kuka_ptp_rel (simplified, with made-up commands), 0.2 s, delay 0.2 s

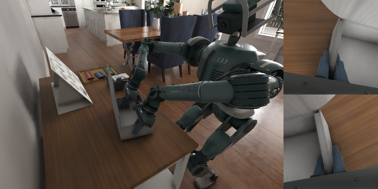R joints 93 34 -106 100 64 -67 76, 553 -130 21, 46 0 -89, -3 -100 -1, 9. L joints 111 24 -124 100 74 -55 81, 552 105 43, 48 0 -88, -2 -100 -1, 9. Torso joints 251. Base. Camera 681 559 551, -28 -79 -55, -95 32 2

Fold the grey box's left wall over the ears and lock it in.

R: PTP_REL {A1 -0.07, A2 0.00, A3 -0.01, A4 -0.16, A5 0.05, A6 0.11, A7 -0.12}
R: GRIP(8.0)
L: PTP_REL {A1 -2.42, A2 -0.60, A3 -0.62, A4 -0.80, A5 -2.33, A6 0.85, A7 1.31}
L: GRIP(7.9)
